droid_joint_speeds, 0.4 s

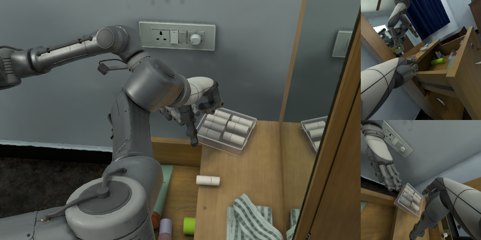R joints 98 9 -91 95 47 -54 57, 560 292 731, 30 -7 -95, 43 90 7, 73, tips 9 -10 133, 16 110 135, 6 47 80, -10 44 71. L joints -16 40 23 120 90 -67 -42, 446 424 581, 27 -33 -91, -68 60 -42, 38, tips 30 -105 101, 28 -152 108, 5 -165 110, -19 -156 105. Torso joints 452. Camera 594 -451 1547, -8 67 -74, 99 10 -2

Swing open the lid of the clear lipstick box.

[0.04, -0.05, -0.12, -0.22, 0.11, 0.43, -0.52, 0.30, 0.000, 0.000, 0.000, 0.000, 0.000, 0.000, 0.000, 0.000, 0.000, 0.000, 0.000, 0.000, 0.06, -0.13, -0.16, 0.08, -0.32, 0.14, 0.20, 0.63, 0.000, 0.000, 0.000, 0.000, 0.000, 0.000, 0.000, 0.000, 0.000, 0.000, 0.000, 0.000, 0.000]
